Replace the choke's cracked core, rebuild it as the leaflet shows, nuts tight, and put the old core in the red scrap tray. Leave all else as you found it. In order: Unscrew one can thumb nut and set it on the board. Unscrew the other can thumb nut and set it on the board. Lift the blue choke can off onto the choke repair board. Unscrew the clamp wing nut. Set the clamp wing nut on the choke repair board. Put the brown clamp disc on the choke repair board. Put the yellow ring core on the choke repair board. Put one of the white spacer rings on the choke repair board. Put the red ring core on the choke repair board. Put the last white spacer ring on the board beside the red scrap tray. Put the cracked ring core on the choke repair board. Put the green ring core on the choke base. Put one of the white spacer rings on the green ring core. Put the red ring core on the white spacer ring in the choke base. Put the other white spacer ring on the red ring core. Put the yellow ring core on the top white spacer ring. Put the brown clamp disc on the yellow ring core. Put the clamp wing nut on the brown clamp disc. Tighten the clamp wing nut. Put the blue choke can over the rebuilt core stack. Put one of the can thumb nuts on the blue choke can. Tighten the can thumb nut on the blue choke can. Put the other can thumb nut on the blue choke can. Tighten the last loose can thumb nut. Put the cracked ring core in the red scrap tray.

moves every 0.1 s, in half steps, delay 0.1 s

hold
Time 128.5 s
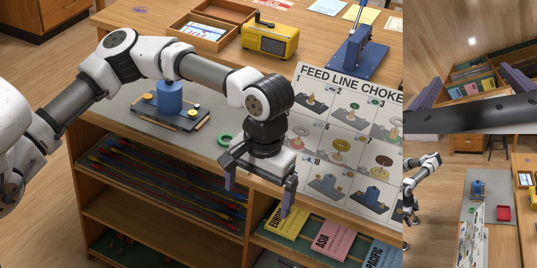C538 R527683430499600500420499560110e462641491

B502500500
B505499500
B507498500
hold
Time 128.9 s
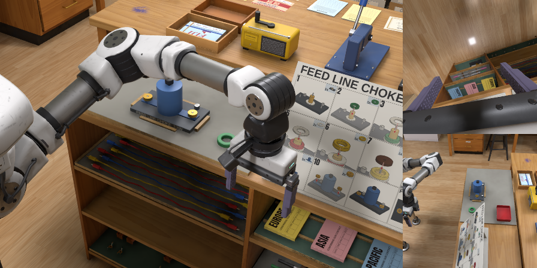C538 R528683431499600500420499560110e463641492

hold
B501500500
B502500500
B504499500
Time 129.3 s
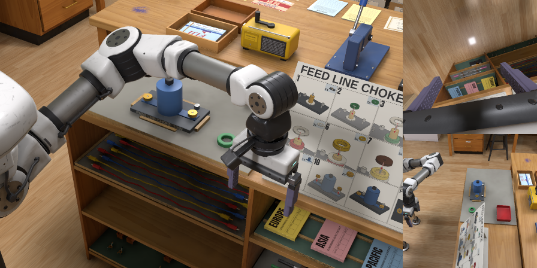C538 R529683432499600500420499560110e464641492

B504499500
B505499500
B506499500
B508498500
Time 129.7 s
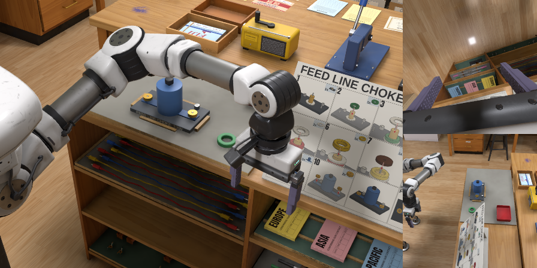C538 R530683433499600500420499560110e465641494

B508498500
B509498500
B509498500
B510497500
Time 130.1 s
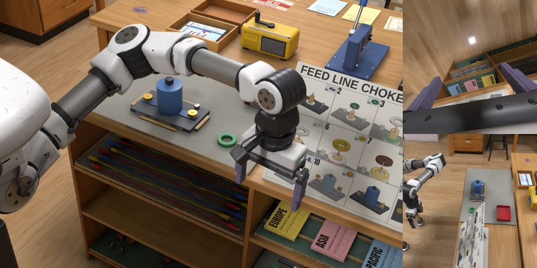C538 R533683435499600500420499560110e468641496

B510497500
B510498500
B511498500
B511498500
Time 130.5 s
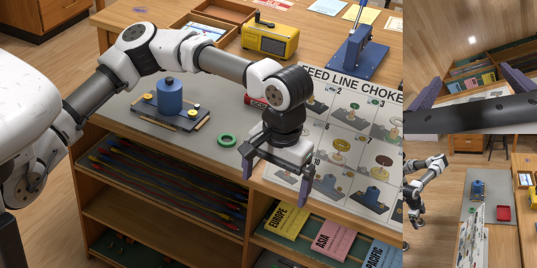C538 R536683438499600500420499560110e471641499

B511497500
B511497500
B511497500
B511497500
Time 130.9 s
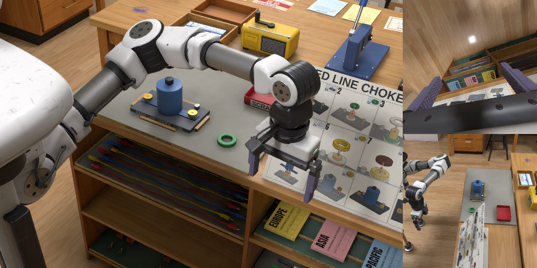C538 R540683441499600500420499560110e475641502

B511497500
B511498500
B511498500
B510498500
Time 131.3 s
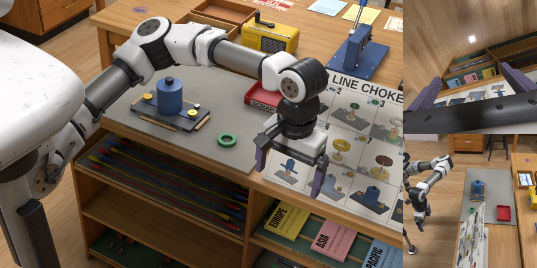C538 R543683444499600500420499560110e478641505

B509498500
B508498500
B508498500
B508498500
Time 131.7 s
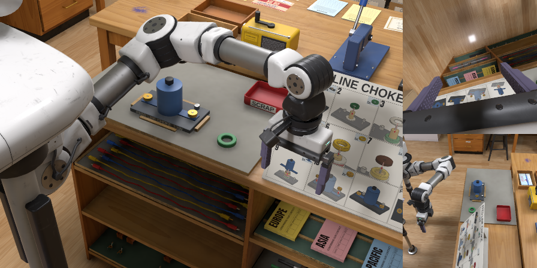C538 R546683446499600500420499560110e481641507

B507498500
B506499500
B504499500
B504499500
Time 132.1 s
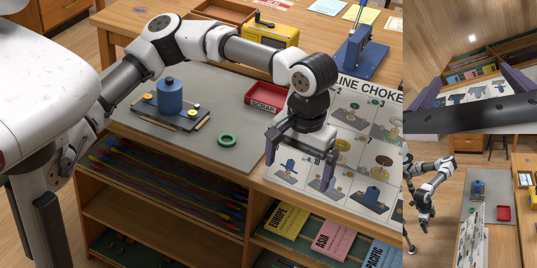C538 R548683448499600500420499560110e483641509

hold
B502499500
hold
hold
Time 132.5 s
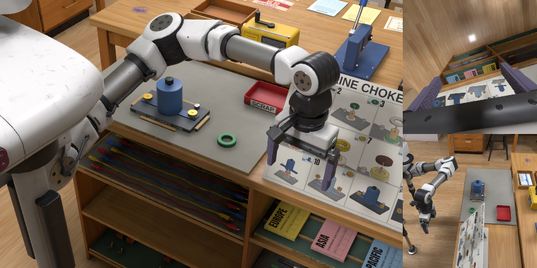C538 R549683448499600500420499560110e484641509

hold
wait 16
E496501
E476507
E445515
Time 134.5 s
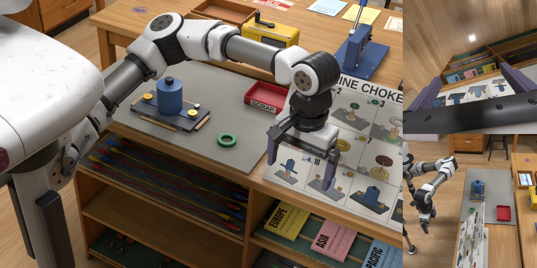C538 R549683448499600500420499560110e484641509

E412525
E391531
E389532
E408526
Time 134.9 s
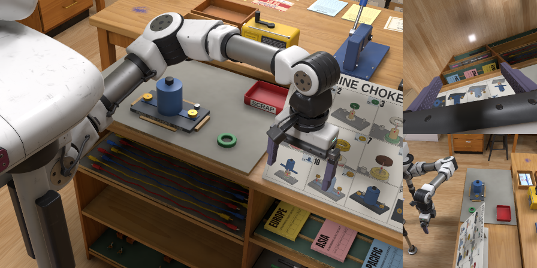C538 R549683448499600500420499560110e484641509

E441517
hold
hold
hold
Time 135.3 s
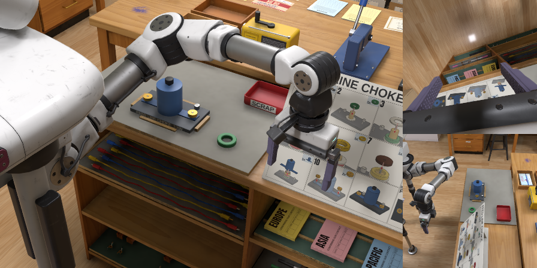C538 R549683448499600500420499560110e484641509

hold
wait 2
R485504529500490500460
R472508560498478499460
R458510588498466499460
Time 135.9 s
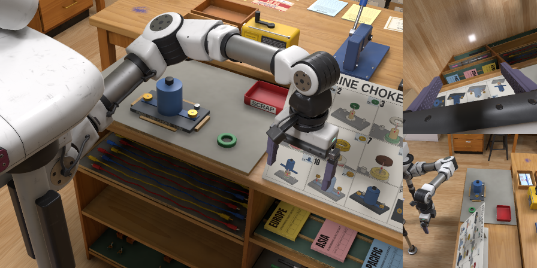C538 R547683452499600501417499556110e479641513

R453510597500462500500
R449512604500462500460
R449512604500462500460
R448512606499460502460
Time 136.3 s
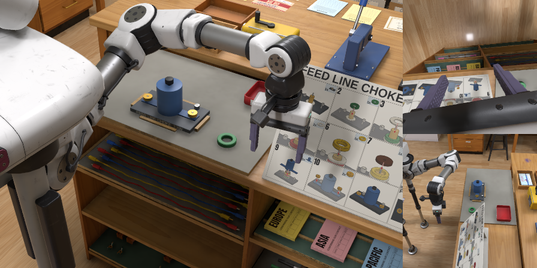C538 R537686472501600500406501533071e462642525

R449512604500460503465
R449512604502462501500
R449512604500462500500
R449512604500460500500
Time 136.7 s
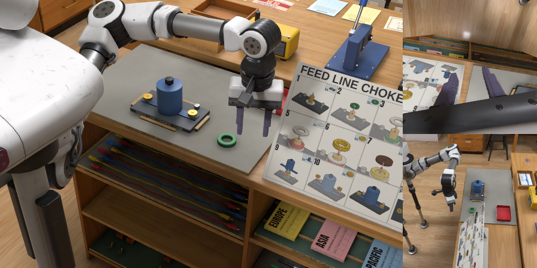C538 R527688492500600500400500506035e443644532

R449512604500460500500
R449512604502462501500
R448512606502462501500
R448514606500460500500
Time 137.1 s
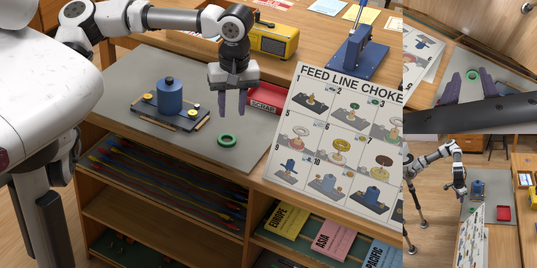C538 R516691513500600500402500479035e427646534

R449514604500460500500
R449512604500462500500
R449512604502462501500
R449512604502462501500
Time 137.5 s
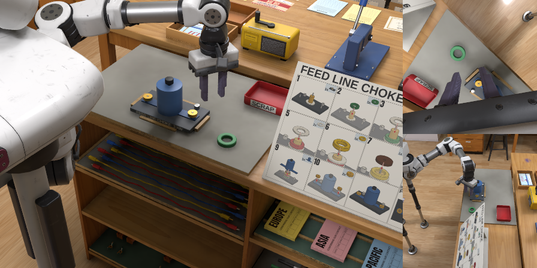C538 R506693534500600500412500453035e415648534

R452512598502462501500
R460510579500470500500
R470508559500478500500
R485504532500488500500
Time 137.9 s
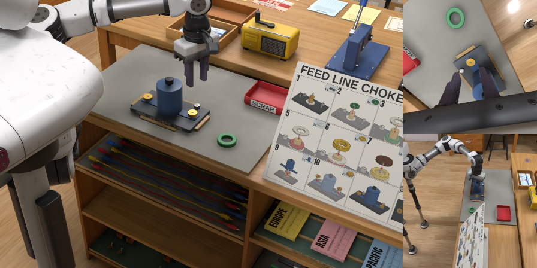C538 R497695552500600499425500433035e409650533

hold
hold
hold
hold
R502524494
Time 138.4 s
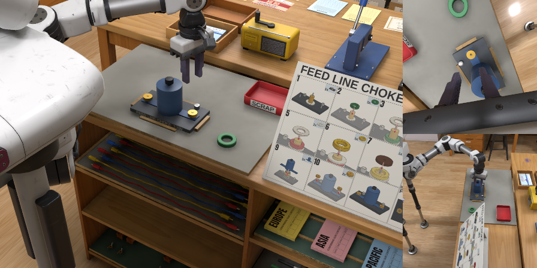C538 R496696555500600500428500431035e408650533

R502552489500502500500
R502576489500504500500
R499584492
R500586494
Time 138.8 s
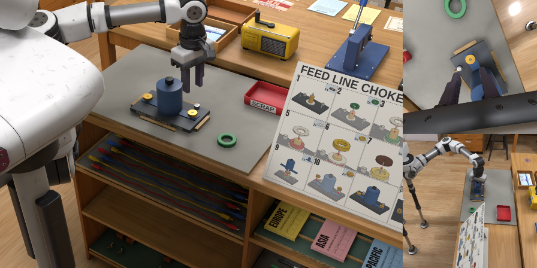C538 R496707553500600500427500432035e407656535

R501580498
R500564500
R500548500
R500526500
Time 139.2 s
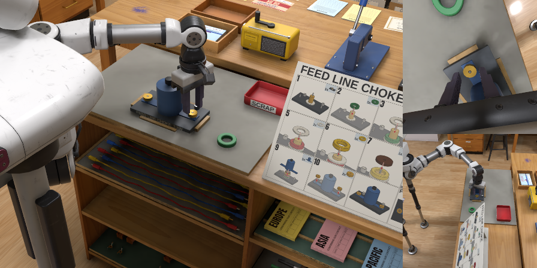C538 R496722553500600500427500432035e407663536

R500510500
hold
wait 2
R500498500500502500497
R503496500500502500477
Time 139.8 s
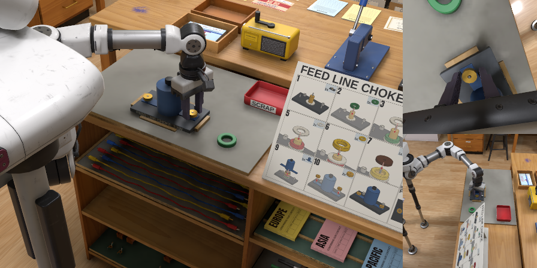C538 R496724553500600500427500432035e407663536

hold
hold
hold
R499500502500492500490
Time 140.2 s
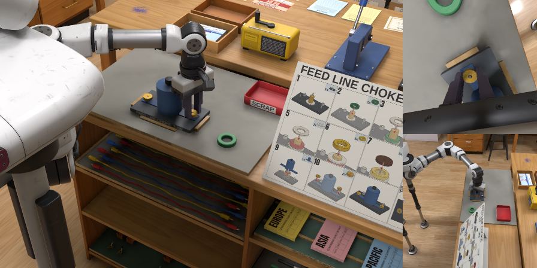C538 R496723553500600500426500433024e407663536

R499500502500456500490
R500500500500414500500
R500500500500392500500
R500500500500396500500
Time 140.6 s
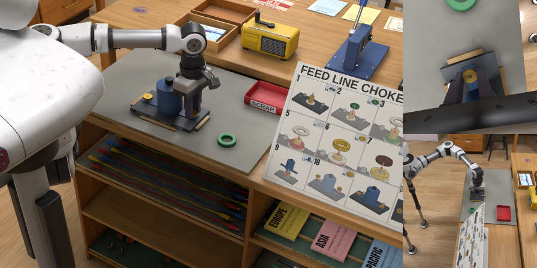C538 R496723553500600500457500410024e407661536

R500500500500432500500
R498500499500472500500
R498500499500494500500
hold
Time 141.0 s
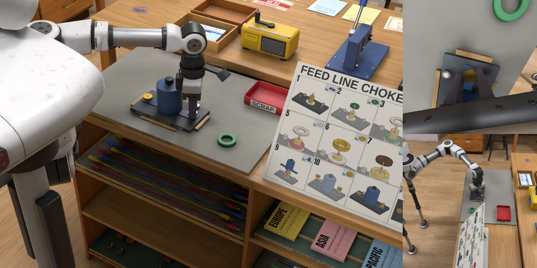C538 R496723553500600500496500400024e407660535

hold
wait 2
R498500499500502500512
hold
hold
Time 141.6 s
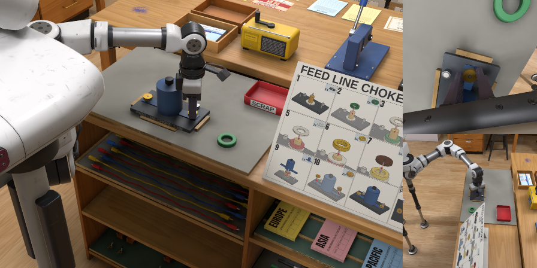C538 R496723553500600500496500400033e407660535

hold
R508500497
R522500490
R510500488
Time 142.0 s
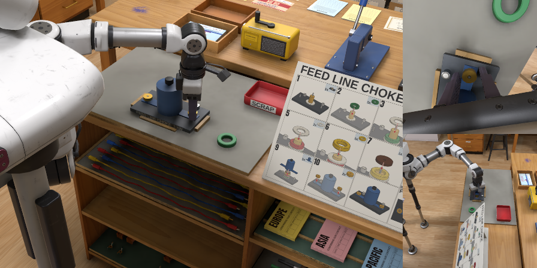C538 R498723552500600500495500400036e408660536

R474500493
R453500493
R458500487
R478500476
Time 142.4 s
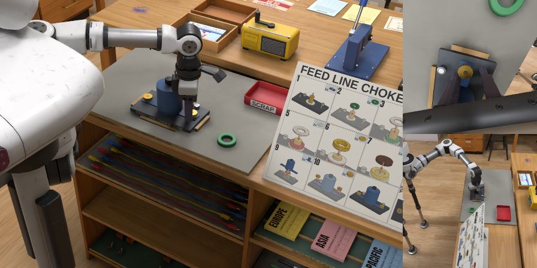C538 R492723551500600501496501400037e402660534

R492500461
R503500457
R512500465
R530500478
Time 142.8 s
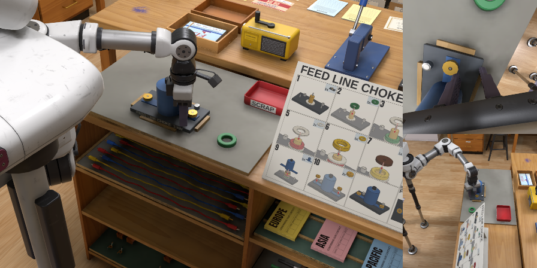C538 R491723545499600501496501400036e401659534

R553500488
R558500500
R542500510
R521500521
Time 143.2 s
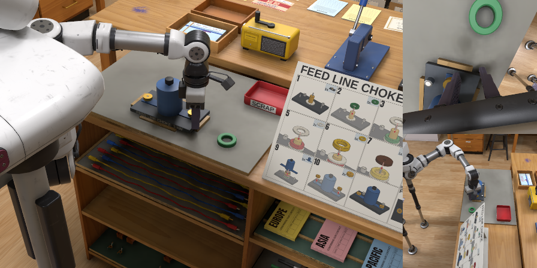C538 R500723543500600500496500400036e410659536

R510498535
R500500540
R491500532
R473500519
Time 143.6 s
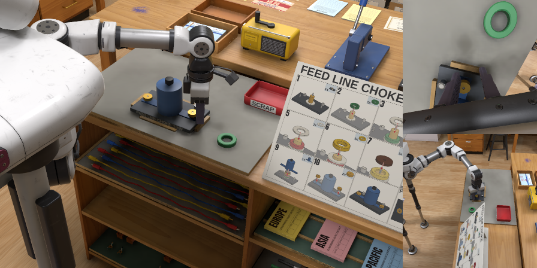C538 R501723550501600500495500400036e411660536

R448500511
R440500499
R455498488
R478498476
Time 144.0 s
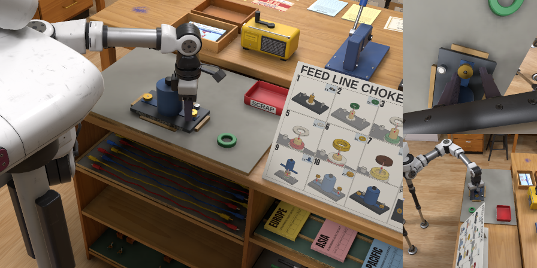C538 R492723551501600501496501400037e402659534

R492500461
R503500457
R512500465
R530498478
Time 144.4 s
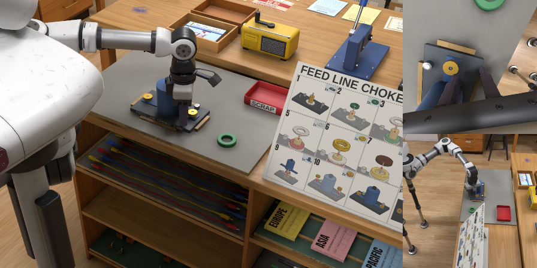C538 R491723545499600501496501400036e401658534

R554500486
R561500500
R543500508
R521500521
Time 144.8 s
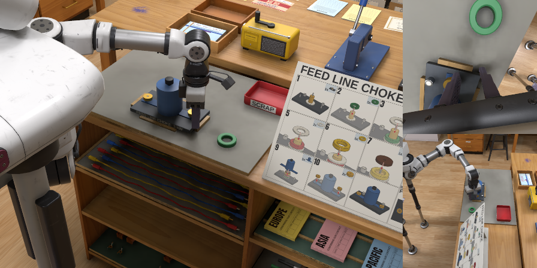C538 R500723543500600500496500400036e408658535

R508500533
R498500538
R492500530
R473500519
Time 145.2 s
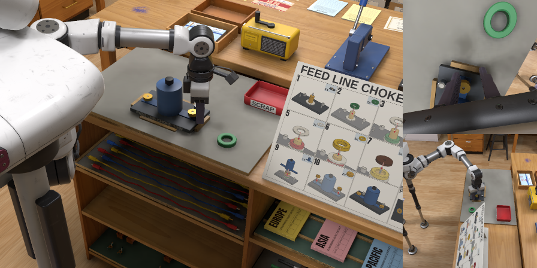C538 R501723550501600500495500400036e411659536

R448500511
R439500500
R457498489
R480498474
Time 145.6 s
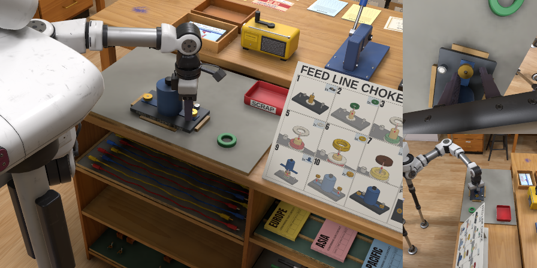C538 R492723551501600501496501400037e402659534

R492500461
R500500455
R512500462
R530498478
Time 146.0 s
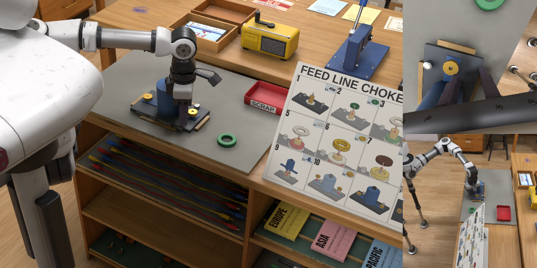C538 R491723545499600501496501400036e401658533

R553498488
R558500500
R543500508
R521500521
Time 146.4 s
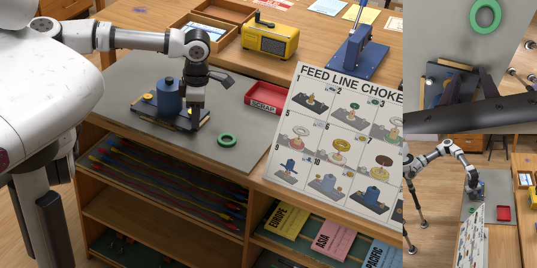C538 R500722544500600500496500400036e410658536

R510500535
R498500538
R491500529
R474500517
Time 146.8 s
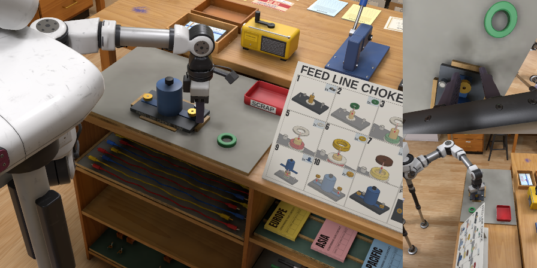C538 R501722550500600500495500400036e411659536

R451500511
R455500506
R489500506
R516500509499500502476
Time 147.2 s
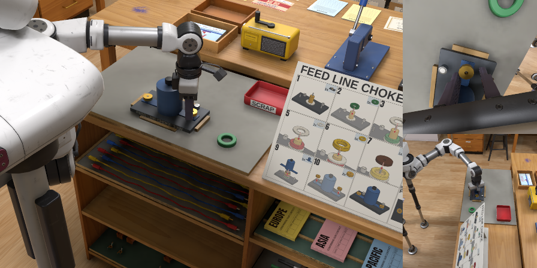C538 R494722552501600500495500400036e405658535

hold
R504500501
hold
hold
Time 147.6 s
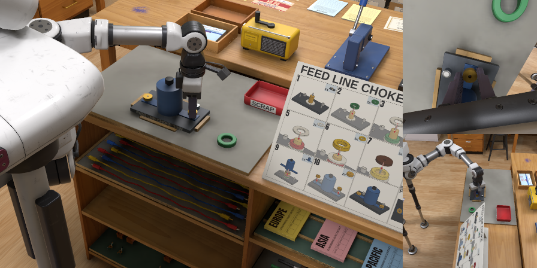C538 R496722553500600500496500400026e407659535

hold
R500500500500474500490
R500500500500428500490
R500500500500390500490e501490498
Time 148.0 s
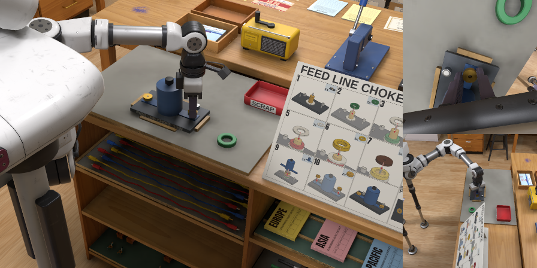C538 R496722553500600500517500401026e408658535

R500498500498376499500
R500496500498376499500
R500494500500376500500
R501496498500402500500
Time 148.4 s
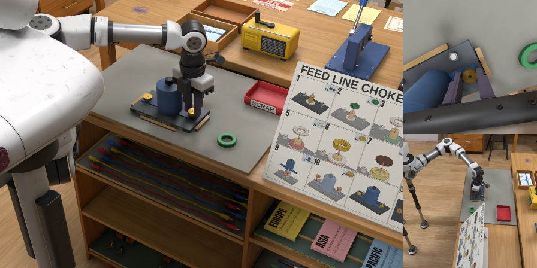C538 R496722553500600500586500449026e408654534

R500498500500446500500
hold
hold
R501500498
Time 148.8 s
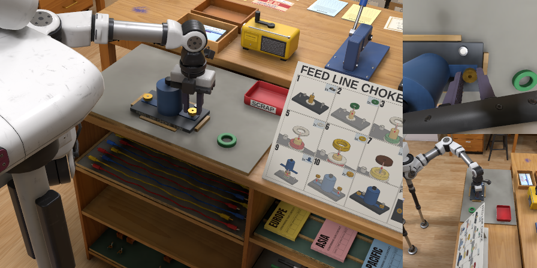C538 R496722553500600500596500470026e408653534

R501496498
R504478498500502500500
R511460496500506500500
R538458493498512499500
R563474488500516500500
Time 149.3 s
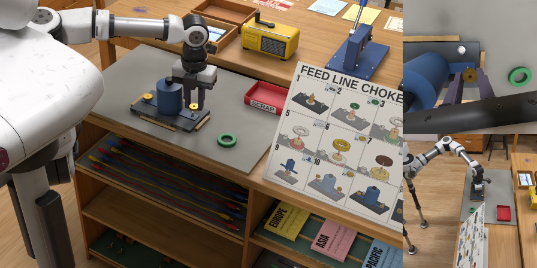C538 R499716552500600500594500467026e410650534

R580498487500520500500
R577520487500520500500
R558544492500520500500
R536560495501516498500
